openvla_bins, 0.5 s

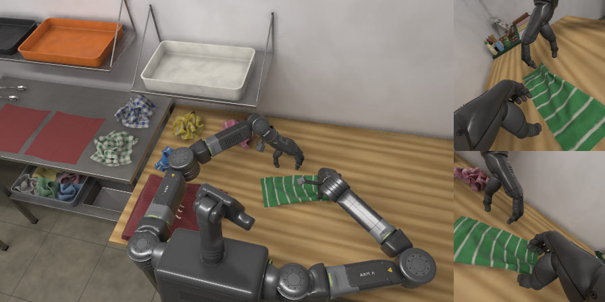R 340 136 1410, 0 56 83, 22 -81 55, 59, tips 15 10 124, 21 84 125, 4 84 125, -13 84 122, -28 87 109. L 234 56 1499, 11 73 68, -98 -4 20, 59, tips 15 -10 125, 21 -84 125, 4 -84 125, -13 -84 122, -28 -87 110. Base. Camera 1293, -10 -62 -78

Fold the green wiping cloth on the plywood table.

110 134 137 139 167 185 163 128 127 128 128 129 128 128 129 128 128 129 128 129 129 128 139 135 130 125 132 133 163 128 129 128 128 127 128 128 127 128 128 127 128 128 127 128 128 128 128
